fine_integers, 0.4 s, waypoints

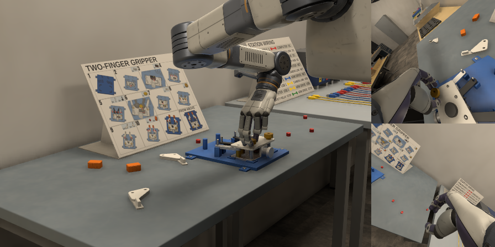R 340 -500 1130, 0 1 -100, 100 0 0, 33, tips 15 23 124, 24 71 125, 7 70 125, -10 40 66, -21 39 60. L 359 -28 870, 0 0 -100, 17 -99 0, 30, tips 15 -25 124, 24 -69 126, 6 -69 125, -10 -40 63, -22 -39 57. Base. Camera -401 1024 1233, 67 -70 -24, -72 -69 -2
34025,-50031,112999,-22181,-22186,-72,3274,1470,2276,12421,2377,7055,12528,657,7046,12504,-981,4046,6587,-2147,3913,5983,35933,-2848,87022,31303,2611,-14,2969,1466,-2459,12423,2365,-6934,12572,573,-6921,12544,-982,-4044,6306,-2177,-3942,5696,0,0,0

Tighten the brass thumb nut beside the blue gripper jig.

34022,-50025,113001,-22180,-22186,-69,3270,1485,2276,12426,2374,7051,12530,655,7041,12508,-986,4030,6550,-2081,3882,5926,35960,-2752,87339,29230,11506,11,2939,1486,-2501,12424,2359,-6943,12570,673,-6921,12544,-982,-4044,6506,-2152,-3932,5913,0,-3,0
